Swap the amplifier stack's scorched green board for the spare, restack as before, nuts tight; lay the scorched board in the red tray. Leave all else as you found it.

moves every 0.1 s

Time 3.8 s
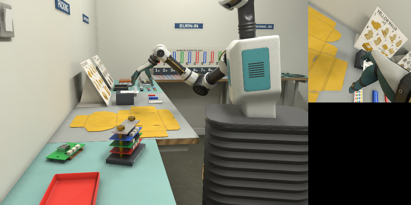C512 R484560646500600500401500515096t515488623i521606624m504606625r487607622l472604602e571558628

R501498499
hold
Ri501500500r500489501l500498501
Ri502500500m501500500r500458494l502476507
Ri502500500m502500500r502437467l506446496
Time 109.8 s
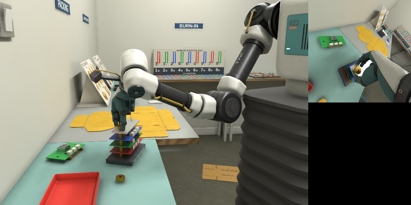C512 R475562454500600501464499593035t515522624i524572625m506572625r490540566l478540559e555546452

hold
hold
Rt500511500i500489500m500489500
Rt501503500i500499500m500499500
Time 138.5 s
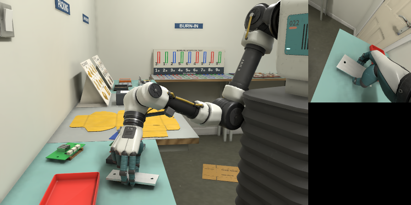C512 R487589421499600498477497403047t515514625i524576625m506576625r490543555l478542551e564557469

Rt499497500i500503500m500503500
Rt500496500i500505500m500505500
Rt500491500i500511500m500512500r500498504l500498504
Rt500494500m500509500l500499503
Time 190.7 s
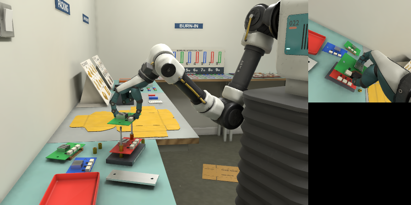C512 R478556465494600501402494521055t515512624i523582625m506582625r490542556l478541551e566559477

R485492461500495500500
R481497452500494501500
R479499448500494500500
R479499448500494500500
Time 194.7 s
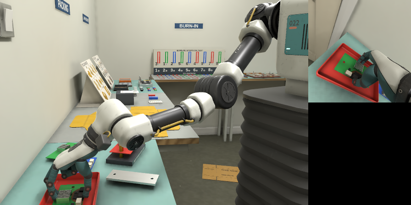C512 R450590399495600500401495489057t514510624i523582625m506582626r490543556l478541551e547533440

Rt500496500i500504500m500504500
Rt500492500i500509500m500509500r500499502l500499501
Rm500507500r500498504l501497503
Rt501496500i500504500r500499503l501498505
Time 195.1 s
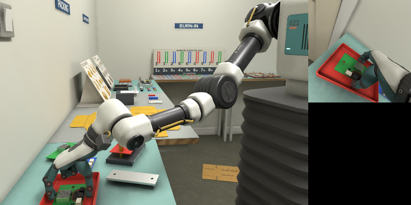C512 R450590400495600500401495489072t514502624i523591625m506589626r490541559l478539553e547533441

Rt501500500r500499506
Rl500500502
R501498500m500502500r500499505l500500502
R501493500r500500502
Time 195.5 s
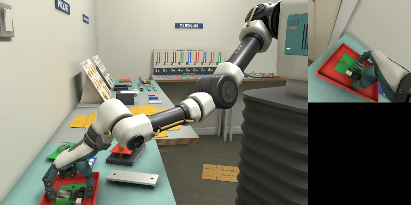C512 R450590400495600500401495489073t515503624i523591625m506590625r490540565l478539557e547533441

R501485500r500500502l500500502
R500477504
R497474512500502500500m500499500l501500502
R493477525500504500500
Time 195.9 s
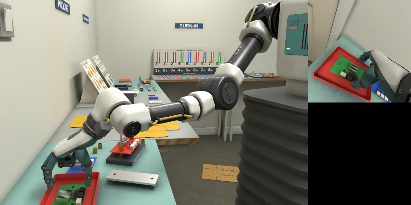C512 R449582402495600499401494490073t515503624i523591625m506591625r490540566l479539559e548534441

R488485539500506500500
R485492549500507500500
R483496552500507500500
R483497553500507500500
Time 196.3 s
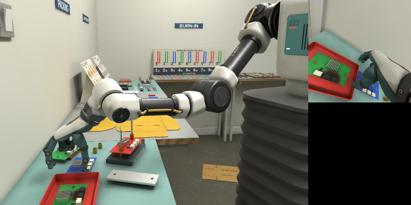C512 R442579421495600499400495499073t515503624i523591625m506591625r490540566l479539559e545537449

R484498552500507500500
R484498552501507501500
R483498552501508501500
R483498552500508500500
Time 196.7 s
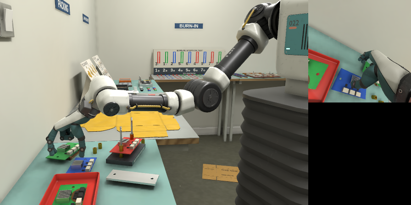C512 R435579441494600501401494509073t515503624i523591625m506590625r490540566l479539559e540539459

R483498551500507500500
R484497551500507500500
R484498551501507500500
R486498546500507500500
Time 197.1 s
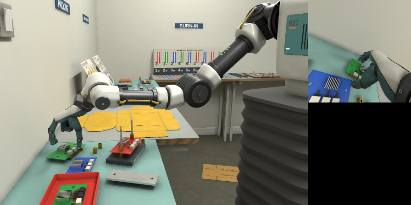C512 R428579461495600501402495518073t515503624i523591625m506590625r490540566l479539559e535537469

R489501537500505500500
R493501525500504501500
R497500512
hold
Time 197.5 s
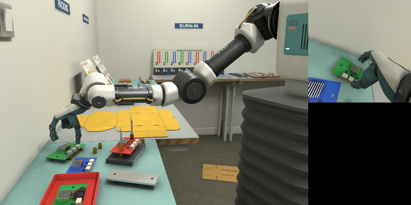C512 R425580470494600501403494523073t515503624i523591625m506590625r490540566l479539559e532535475

hold
hold
hold
R502498499
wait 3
R502507499
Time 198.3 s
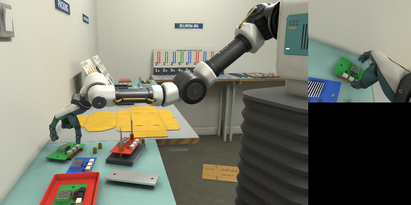C512 R425580469494600501403494523073t515503624i523591625m506590625r490540566l479539559e532535474

R503516500
R503519500
R502514500501500500500
R502507499
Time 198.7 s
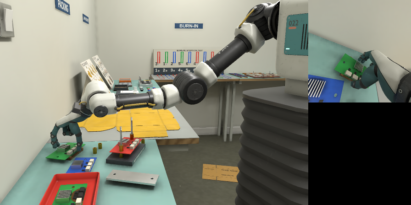C512 R426587470494600502403494523073t515503624i523591625m506590625r490540566l479539559e532535474

hold
R502498500
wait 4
R501497500
hold
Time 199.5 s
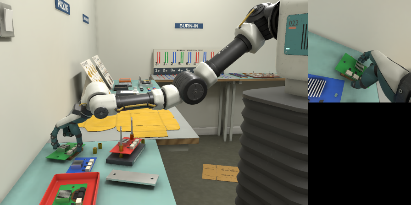C512 R426588470494600502403494523073t515503624i523591625m506590625r490540566l479539559e532535474

hold
R501498500
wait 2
Rt500512500i500489500m500488500
hold
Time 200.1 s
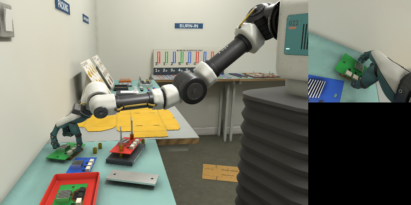C512 R426588470494600502403494523067t515506625i523588626m506587626r490540566l479539559e532535474

Rt500511500i500489500m500489500
Rt500501500i500502500m500501499
Rt500508500i499500500m500498499r500500497l500501498
Rt501516498i499496499m500495498l500500497
R502494500i500494500m500493499r500500497
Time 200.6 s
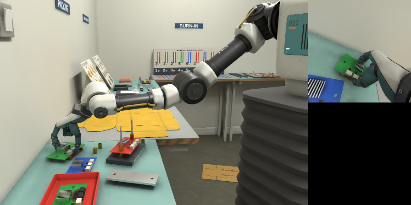C512 R426588470494600502403494523056t515512625i523583625m506583625r490540564l479539557e532535474

R502488499t501517498i500490499m500489498r500500497l501500498
R502477499i500489499m500488498r500500497l501501498
R503466499t500517498r500500497l501501498
R508455500i499491499r500500497l500500498
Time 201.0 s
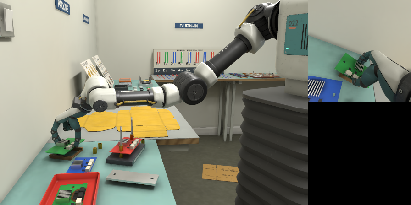C512 R426581470494600502403494523055t515512624i524582625m507582625r491540561l479540555e533536475

R515448499
R526448498m499490498r500501497l500500498
R537454497
R548466497
